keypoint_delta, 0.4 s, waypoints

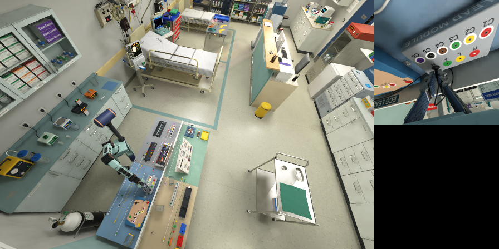R -388 1834 215, 55 77 -33, 48 3 88, 10. Base. Camera 2764, 4 84 54, 100 -5 0

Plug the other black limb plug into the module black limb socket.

R500518500502500504498500496 B500500500
